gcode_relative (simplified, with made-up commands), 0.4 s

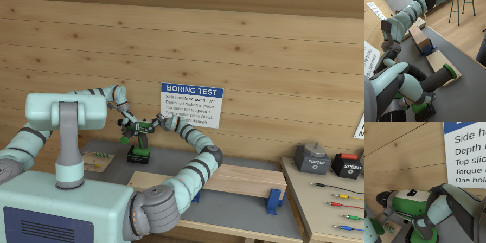R 688 -21 217, -9 85 -52, 99 11 1, 53, tips 15 9 104, 19 74 105, 5 74 105. L 582 43 225, -27 17 -95, -11 97 21, 32, tips 12 -17 104, 16 -61 105, 4 -61 105. Base. Camera -345 -344 776, 89 12 -43, 16 -99 5

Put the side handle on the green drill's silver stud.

T1 G91 G1 X0.0 Y0.0 Z0.0 A0.0 B0.0 C0.0 S37.8
T2 G91 G1 X0.0 Y0.0 Z0.0 A-0.3 B-0.2 C0.0 S38.7
T2 M100 (thumb) 0.6 0.4 0.0
T2 M100 (index) 1.4 -0.7 0.0
T2 M100 (middle) 0.0 -0.6 0.0
